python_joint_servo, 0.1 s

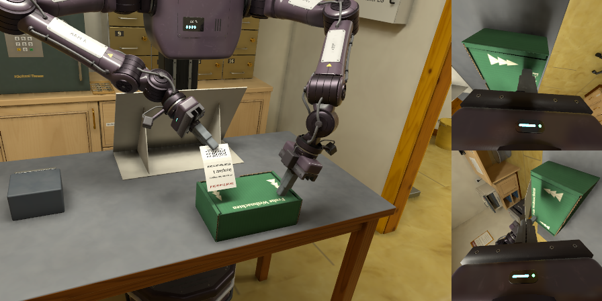R joints 77 65 -120 131 7 -33 7, 453 -85 208, 67 49 -56, -64 1 -76, 0. L joints 88 22 -120 70 -49 24 54, 541 86 98, -10 -31 -95, 99 -1 -10, 0. Torso joints 846. Base. Camera 1182 -409 593, -80 40 -44, 41 91 8
right.servo_j([1.349, 1.143, -2.090, 2.284, 0.131, -0.583, 0.116])
right.gripper.move(0.000)
left.servo_j([1.540, 0.386, -2.100, 1.226, -0.853, 0.421, 0.943])
left.gripper.move(0.000)
torso.move(0.846)
base.move(0.000, 0.000, 0.000)

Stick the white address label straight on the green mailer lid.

right.servo_j([1.285, 0.914, -2.034, 2.183, 0.155, -0.716, 0.166])
left.servo_j([1.538, 0.385, -2.101, 1.224, -0.852, 0.419, 0.943])
